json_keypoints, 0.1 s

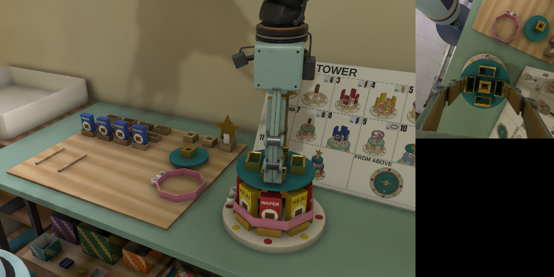R 524 -350 153, 0 0 -100, 96 26 0, 114. Camera -140 -580 551, 77 45 -45, 49 -87 -4
{"arm": {"points": [523.7, -349.5, 272.7, 459.4, -367.4, 152.4, 589.1, -331.8, 153.0]}}

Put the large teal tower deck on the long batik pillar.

{"arm": {"points": [523.2, -349.4, 265.3, 460.2, -367.0, 145.0, 587.4, -332.1, 145.5]}}
